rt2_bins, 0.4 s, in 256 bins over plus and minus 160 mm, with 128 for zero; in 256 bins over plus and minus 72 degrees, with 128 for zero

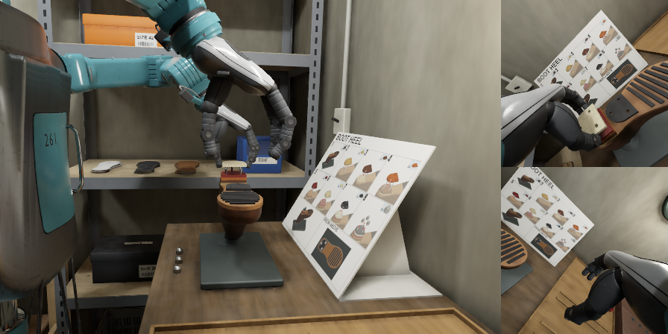R 415 -230 267, 0 0 -100, 100 -10 0, 69, tips 15 5 124, 21 89 126, 4 89 125. L 471 113 200, 0 0 -100, -100 9 0, 49, tips 15 -14 124, 24 -79 125, 7 -78 125. Base. Camera 308 -702 314, 24 96 -15, 97 -24 2

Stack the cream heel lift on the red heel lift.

0 128 128 128 128 128 128 71 128 128 128 128 128 128 128 128 128 128 128 124 128 128 128 164 128 128 128 128 128 128 128 128 128 128 128 128
